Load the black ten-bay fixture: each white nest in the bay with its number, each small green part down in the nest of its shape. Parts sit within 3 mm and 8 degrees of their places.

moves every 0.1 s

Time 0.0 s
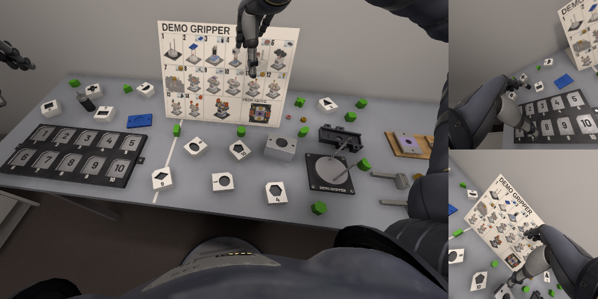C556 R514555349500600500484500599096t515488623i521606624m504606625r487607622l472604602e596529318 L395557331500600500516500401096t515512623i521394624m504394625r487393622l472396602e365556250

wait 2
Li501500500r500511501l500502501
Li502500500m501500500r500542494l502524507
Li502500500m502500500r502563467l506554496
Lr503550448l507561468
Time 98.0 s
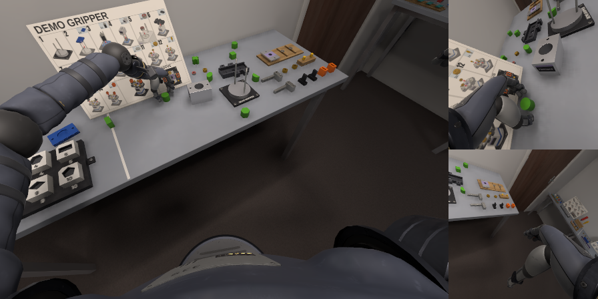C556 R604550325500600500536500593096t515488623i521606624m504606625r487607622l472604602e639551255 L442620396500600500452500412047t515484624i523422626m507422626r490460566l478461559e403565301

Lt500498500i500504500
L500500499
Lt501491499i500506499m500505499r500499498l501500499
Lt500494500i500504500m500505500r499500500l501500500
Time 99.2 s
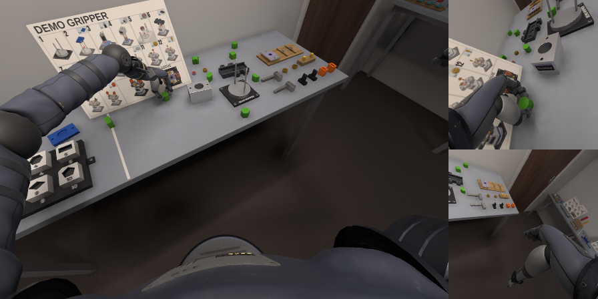C556 R604550325500600500536500593096t515488623i521606624m504606625r487607622l472604602e639551255 L441619395500600500452500412023t515471624i524434625m506433625r490460562l479461556e402565300

L475473481r500500497l501499498e470485481
L463468472500498500500i499509498r500500497l500499498e460482471
L454476464500497500500e456488462
L450488460500497499500r500499497l500500498e458493458
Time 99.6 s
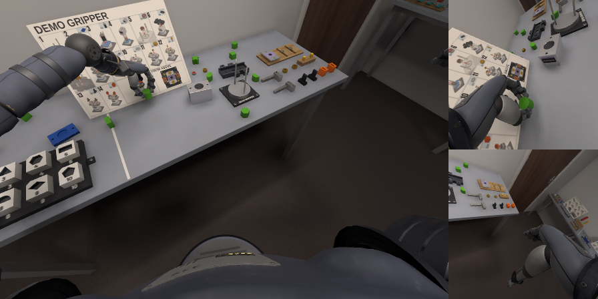C556 R604550325500600500536500593096t515488623i521606624m504606625r487607622l472604602e639551255 L430609386499600501454500411022t516471624i524435625m506433625r490460559l479459554e387559288

L448496459499498499500
L449499460499498500500l500499498
L449500460499497500500
L449500459499497500500r499499499l500499499
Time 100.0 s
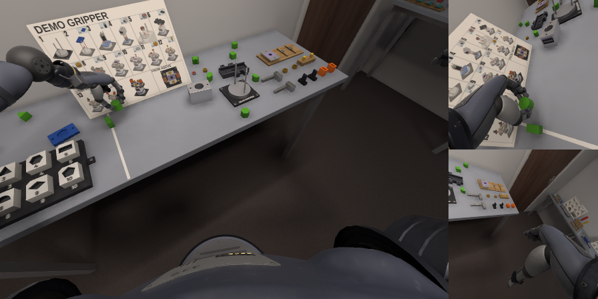C556 R604550325500600500536500593096t515488623i521606624m504606625r487607622l472604602e639551255 L405607367500600501458500409022t515471624i524435625m506433625r490459557l478459552e372558269

L449500459499498500500
L449500460499498500500
L449500461500497500500
L449500461500497500500
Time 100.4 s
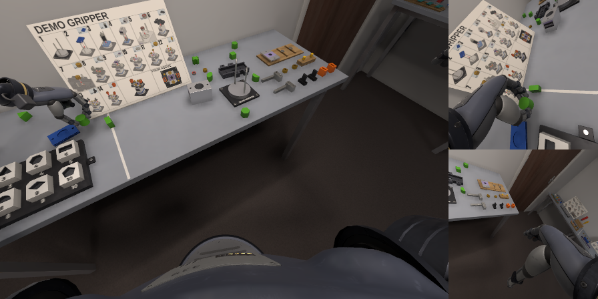C556 R604550325500600500536500593096t515488623i521606624m504606625r487607622l472604602e639551255 L386607351500600500461500408022t515471624i524435625m506433625r490458556l478458551e365557249

L449500460499497499500
L449500460499497499500
L449500460500497500500
L450500460500497500500
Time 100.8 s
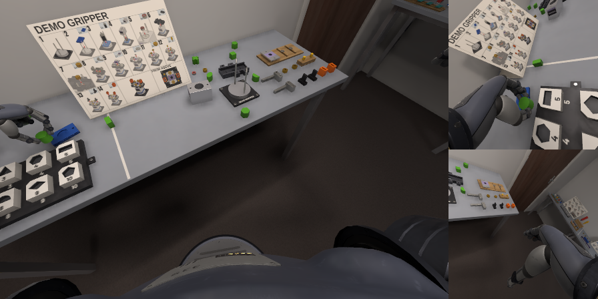C556 R604550325500600500536500593096t515488623i521606624m504606625r487607622l472604602e639551255 L362607332500600500466500406022t515471624i524435625m506433625r490458556l478458551e363554232

L449500460
L449500461499498500500
L449500461499497500500
L450500460500497500500
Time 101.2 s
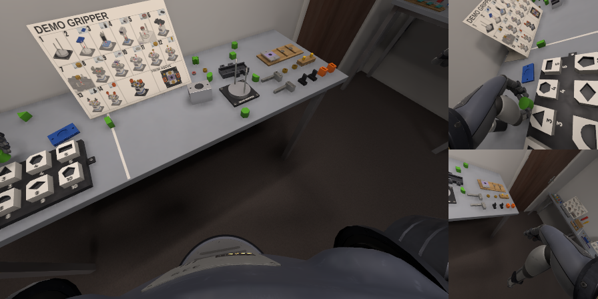C556 R604550325500600500536500593096t515488623i521606624m504606625r487607622l472604602e639551255 L340607315500600500469500405022t515471624i524435625m506433625r490458556l478458551e363550222

L450500460500497500500
L450500460500497501500
L452500462499497501500
L455501465499498500500
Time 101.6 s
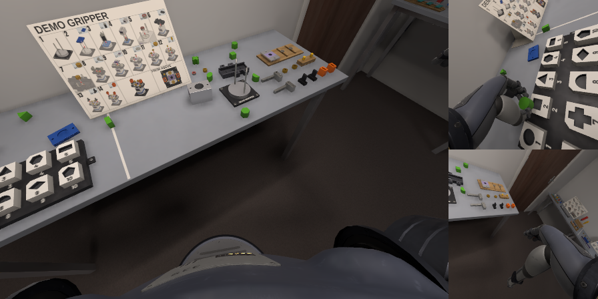C556 R604550325500600500536500593096t515488623i521606624m504606625r487607622l472604602e639551255 L318607298500600500474500404022t515471624i524435625m506433625r490458556l478458551e364549220

L465502473500498500500
L477504482
L488507491
L496510497
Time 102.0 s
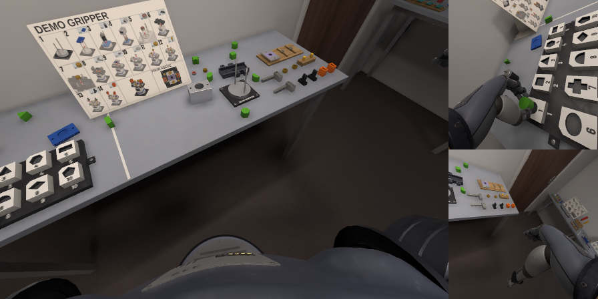C556 R604550325500600500536500593096t515488623i521606624m504606625r487607622l472604602e639551255 L307609289500600501475501403022t515471624i524435625m506433625r490458556l478458551e363551224

L499508499
hold
L500500500
hold
hold
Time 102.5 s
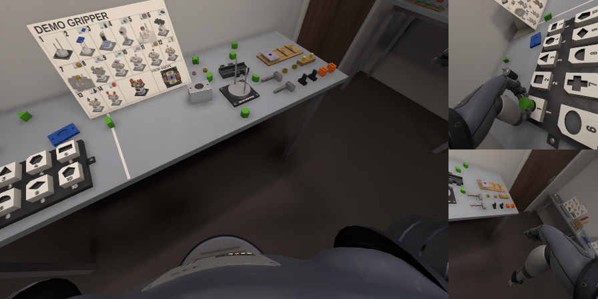C556 R604550325500600500536500593096t515488623i521606624m504606625r487607622l472604602e639551255 L307611289500600500475500403022t515471624i524435625m506433625r490458556l478458551e363552225

hold
hold
L501500501
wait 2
Li498510497m500510497r500499500
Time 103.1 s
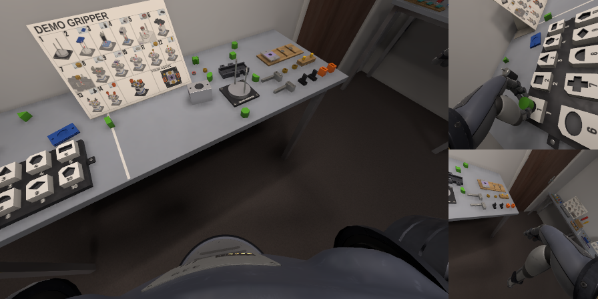C556 R604550325500600500536500593096t515488623i521606624m504606625r487607622l472604602e639551255 L307611289500600500475500403022t515471624i524435625m506433625r490458556l478458551e363552225

hold
L500501499
L499503498
L499505498
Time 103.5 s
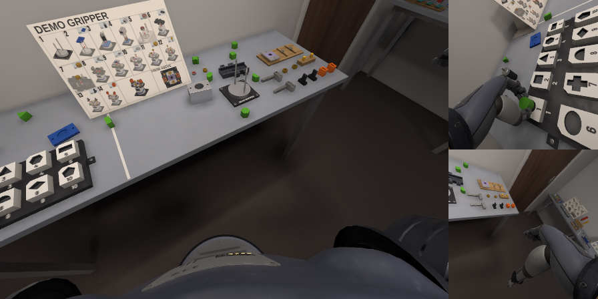C556 R604550325500600500536500593096t515488623i521606624m504606625r487607622l472604602e639551255 L307611289500600500475500403023t515471624i524435625m507433625r490457556l478458551e363552225

L500506499
L500506500
L500506500
L500506500
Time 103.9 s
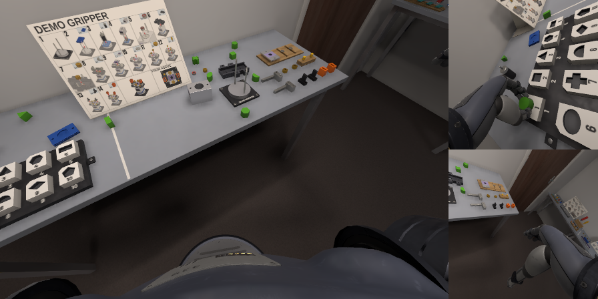C556 R604550325500600500536500593096t515488623i521606624m504606625r487607622l472604602e639551255 L307614289500600500475500403023t515471624i524435625m507433625r490457556l478458551e363553225

L500505500
L500503500
hold
L501501500
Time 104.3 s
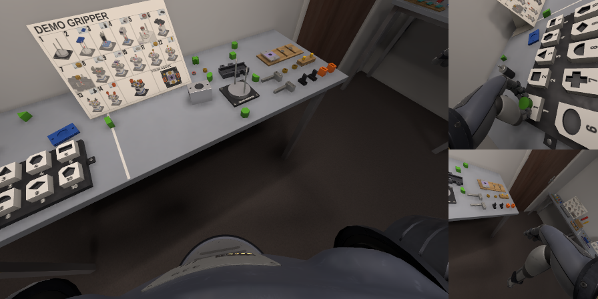C556 R604550325500600500536500593096t515488623i521606624m504606625r487607622l472604602e639551255 L307615289500600500475500403023t515471624i524435625m507433625r490457556l478458551e363553226

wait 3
L500500500t501490498i499505499m500505499
Lt500501500i500501500m500501500
L500499500t500501500i500498500m500499500
L500498500t500502500i500497500m500497500
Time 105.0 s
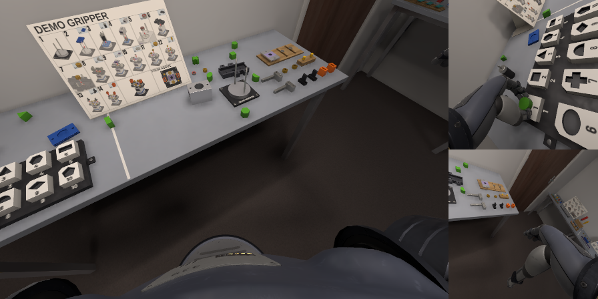C556 R604550325500600500536500593096t515488623i521606624m504606625r487607622l472604602e639551255 L307615289500600500475500403025t515473624i524434625m507433626r490457556l478458551e363553225

L500497500t500503500i500496500m500496500
L500495500t500507500i500493500m500493500r500501502l500501501
L500489500i500494500r500501504l500500503
L502484501t500505500l500501504
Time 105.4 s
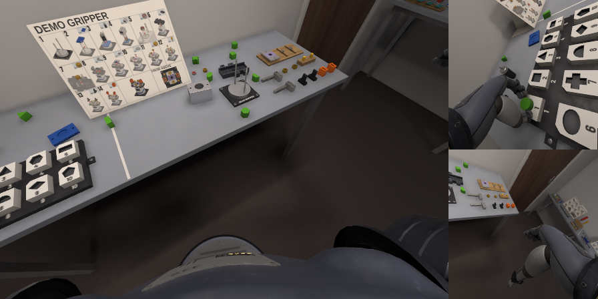C556 R604550325500600500536500593096t515488623i521606624m504606625r487607622l472604602e639551255 L307614289500600500475500403036t515478624i524428625m507427626r490458557l478459552e363552225

L510481504500501500500i500498500r500501506
L522481508500502500500l501502504
L537487515500503500500r500501505
L549495520500505500500r500500502l501501503
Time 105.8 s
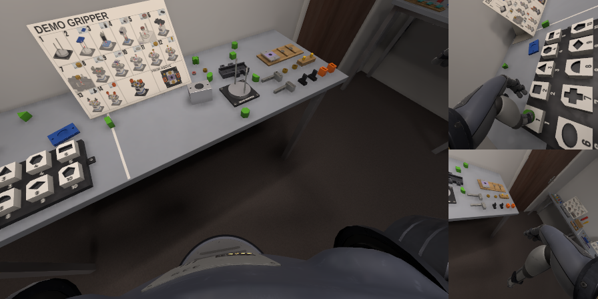C556 R604550325500600500536500593096t515488623i521606624m504606625r487607622l472604602e639551255 L314606291500600500473500404042t515481624i524425625m507425626r490459564l478460557e364548218

L557500523500506500500r500500502
L560501523500506499500
L561500524500506499500l500500501
L561500524500506499500
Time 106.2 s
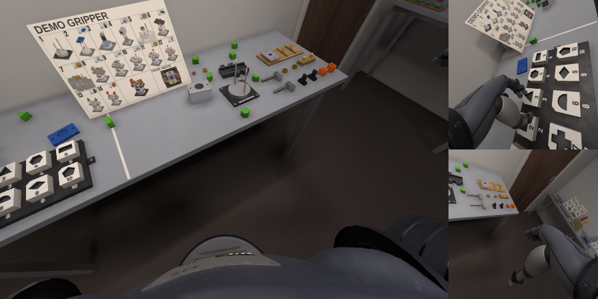C556 R604550325500600500536500593096t515488623i521606624m504606625r487607622l472604602e639551255 L341606302500600500464499407042t515482624i524425625m507425626r490460566l479461559e365545212

L561500524500506499500
L561500524501506500500
L561500525501506500500
L561500524500506499500
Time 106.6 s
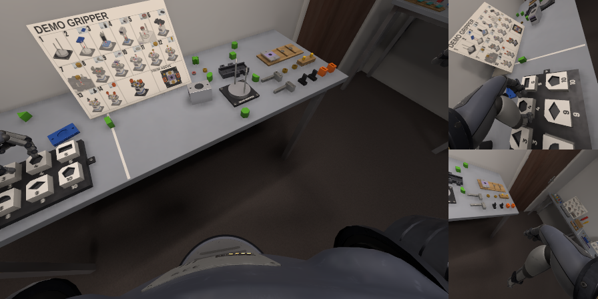C556 R604550325500600500536500593096t515488623i521606624m504606625r487607622l472604602e639551255 L367606313499600500456500410042t515482624i524425625m507425626r490460566l479461560e364546215

L561500524500506499500
L560500524500506500500
L560500524500506500500
L560500524500506500500
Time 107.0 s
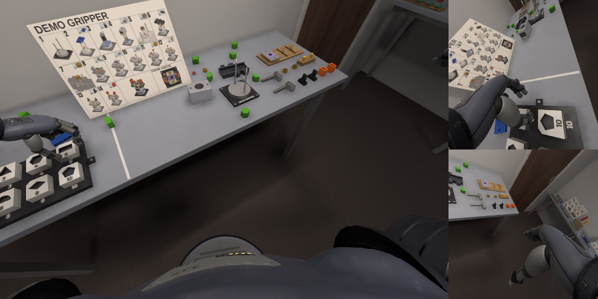C556 R604550325500600500536500593096t515488623i521606624m504606625r487607622l472604602e639551255 L393606323500600499448499414042t515482624i524425625m507425626r490460566l479461560e363553227

L561499524501506499500e502518542
L561499524501506499500e505515546
L560499524500506500500e509515551
L561500524500506500500
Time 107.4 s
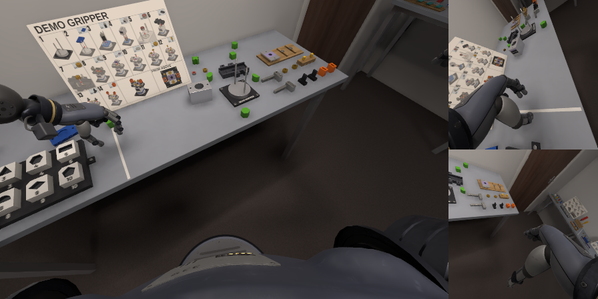C556 R604550325500600500536500593096t515488623i521606624m504606625r487607622l472604602e639551255 L420605334500600499441500419042t515482624i524425625m507425626r490460566l479461560e365560247

L561500525501505500500
L561500524500505500500
L560500523500506500500
L560500524501506500500e531508551
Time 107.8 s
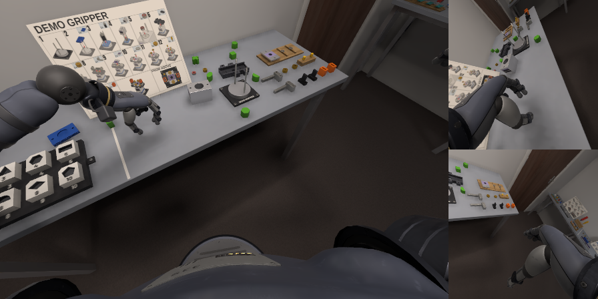C556 R604550325500600500536500593096t515488623i521606624m504606625r487607622l472604602e639551255 L446605344500600499434499425042t515482624i524425625m507425626r490460566l479461560e374567270

L561500524501506500500e535505549
L561499524500506500500e540503548
L560500524500506500500
L560500524501506499500
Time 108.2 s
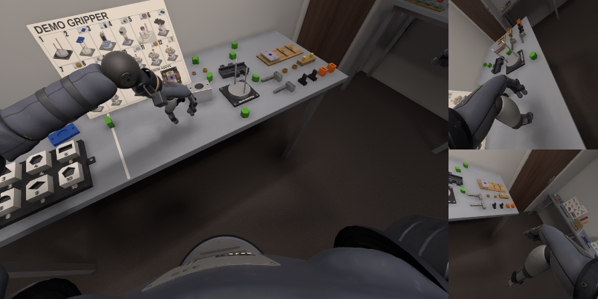C556 R604550325500600500536500593096t515488623i521606624m504606625r487607622l472604602e639551255 L472606355499600499428499431042t515482624i524425625m507425626r490460566l479461560e391569291

L560500524501506499500
L560500523501506500500
L560500523501506500500
L560501524501505500500e557494524
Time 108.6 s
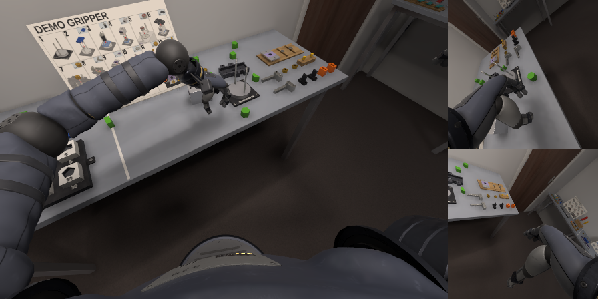C556 R604550325500600500536500593096t515488623i521606624m504606625r487607622l472604602e639551255 L498606365500600499422499438042t515482624i524425625m507425626r490460566l479461560e414569305

L556507523501505499500
L549514520501505499500
L535518514
L521516509501502500500
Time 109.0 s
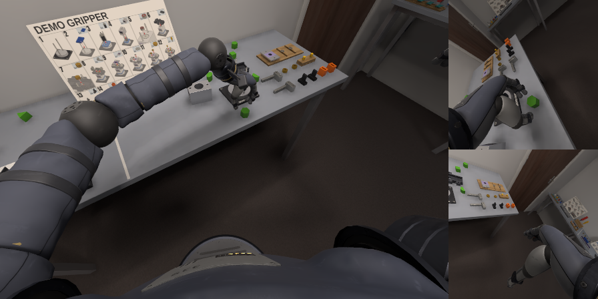C556 R604550325500600500536500593096t515488623i521606624m504606625r487607622l472604602e639551255 L517610373500600499418499443042t515482624i524425625m507425626r490460566l479461560e437569311

L508510505
hold
hold
hold
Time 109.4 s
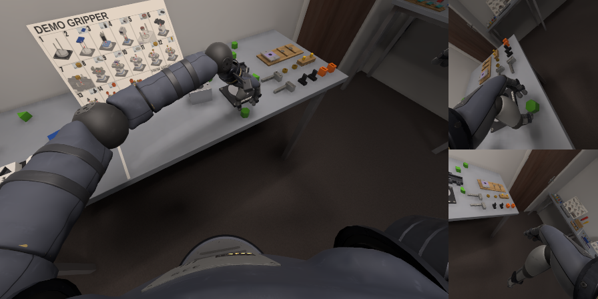C556 R604550325500600500536500593096t515488623i521606624m504606625r487607622l472604602e639551255 L521613375500600500417500444042t515482624i524425625m507425626r490460566l479461560e440570311

hold
hold
L500508500
L501516500e500502499
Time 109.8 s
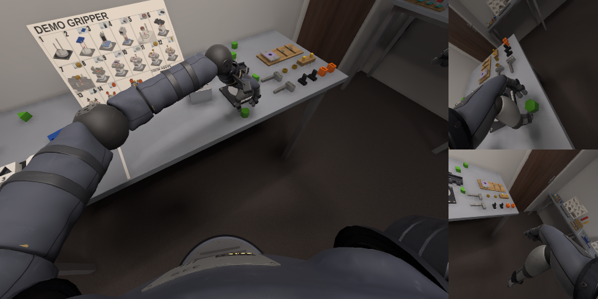C556 R604550325500600500536500593096t515488623i521606624m504606625r487607622l472604602e639551255 L521615375500600500417500444042t515482624i524425625m507425626r490460566l479461560e440570311

L501518499
L500514500e499499500
L500508500
hold
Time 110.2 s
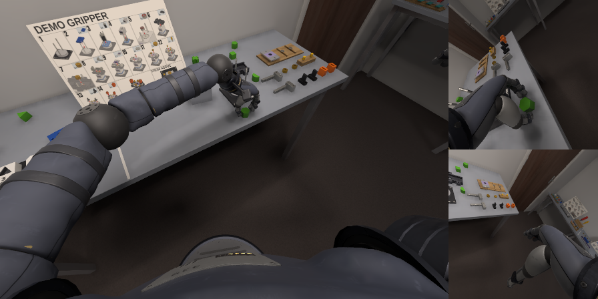C556 R604550325500600500536500593096t515488623i521606624m504606625r487607622l472604602e639551255 L521620375500600500417500444042t515482624i524425625m507425626r490460566l479461560e440570311

hold
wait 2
L499501500t500492500i500508500m500509500
Lt500489500i500512500m500513500
Lt500489500i500512500m500512499
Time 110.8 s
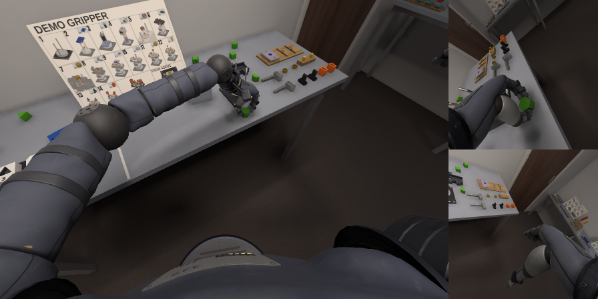C556 R604550325500600500536500593096t515488623i521606624m504606625r487607622l472604602e639551255 L521620375500600500417500444027t515475624i524433626m507433626r490460566l479461560e440571311

L500500499t500495500i500505500m500503499
L500499499i499501499m499503498r500500499
L499498499t501487496i499504498m499506497r500500497l500500498
L493491498t502479493i498508497m499510496l501500497
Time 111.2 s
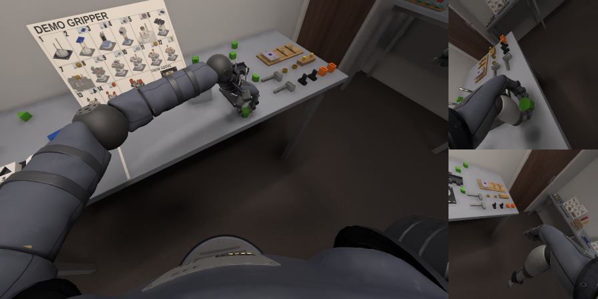C556 R604550325500600500536500593096t515488623i521606624m504606625r487607622l472604602e639551255 L521620374500600500417500444025t515474624i524434625m506434625r490460564l478461559e440570311

L484483495500499500500t502479493i499510497m500510496r500500497
L469473491500497500500t502479494i499511497m500512496r500500497l501499497
L456469486500496500500r500500497
L445475482500496499500r500500497l500500498
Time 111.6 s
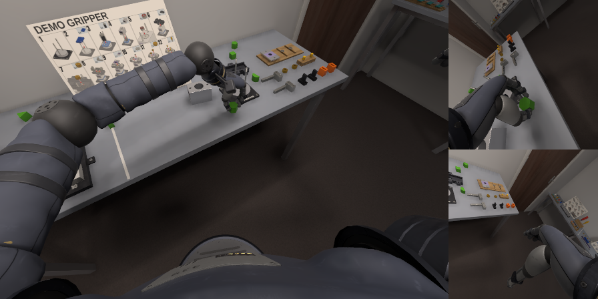C556 R604550325500600500536500593096t515488623i521606624m504606625r487607622l472604602e639551255 L509610370500600501419500441024t515473624i524434625m507435625r490460561l479460555e425567309

L440487480499495499500r500500497l500500498e441496480
L438496479499495500500e443497475
L438499480499495500500m499511496r500499497l500499498e447499471
L438501479499495500500e450499467
